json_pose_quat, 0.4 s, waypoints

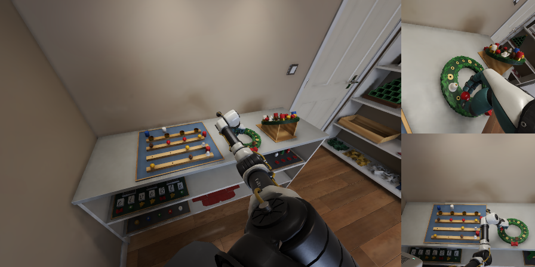R 438 -705 895, 0 0 -100, 8 -100 0, 19, tips 15 27 124, 24 60 125, 6 62 125, -10 43 56, -22 42 51. Base. Camera 71 -64 1473, 58 -52 -63, -66 -75 2
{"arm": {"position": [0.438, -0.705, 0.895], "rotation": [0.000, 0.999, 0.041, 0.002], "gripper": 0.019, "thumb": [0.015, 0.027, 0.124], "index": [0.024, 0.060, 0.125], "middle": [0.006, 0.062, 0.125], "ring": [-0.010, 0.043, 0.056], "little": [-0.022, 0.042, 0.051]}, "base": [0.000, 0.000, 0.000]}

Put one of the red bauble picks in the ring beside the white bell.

{"arm": {"position": [0.439, -0.706, 0.893], "rotation": [-0.012, 0.999, 0.041, -0.011], "gripper": 0.005, "thumb": [0.016, 0.038, 0.121], "index": [0.023, 0.054, 0.123], "middle": [0.006, 0.055, 0.123], "ring": [-0.010, 0.041, 0.057], "little": [-0.021, 0.041, 0.052]}}
